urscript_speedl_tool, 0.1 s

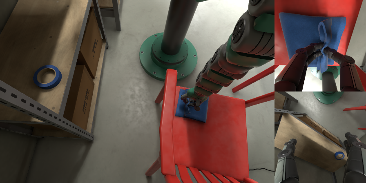R -207 315 736, 0 100 0, 58 0 -81, 126, tips 0 -75 146, 12 74 147, -12 74 147. L 281 765 277, 0 100 0, -97 0 25, 0, tips 0 18 144, 12 0 146, -12 0 145. Camera 1226, 1 91 40, 100 -1 0

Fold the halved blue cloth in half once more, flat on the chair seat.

speedl(in_tool([0.000, 0.000, 0.000, 0.00, 0.00, 0.00]), a=5) # right
rq_move(0) # right
set_thumb([0.000, 0.000, 0.000]) # right
set_index([0.000, 0.000, 0.000]) # right
set_middle([0.000, 0.000, 0.000]) # right
speedl(in_tool([0.002, 0.015, -0.011, 0.00, 0.00, 0.00]), a=5) # left
rq_move(254) # left
set_thumb([0.000, 0.185, 0.055]) # left
set_index([0.000, -0.230, 0.060]) # left
set_middle([0.000, -0.195, 0.060]) # left
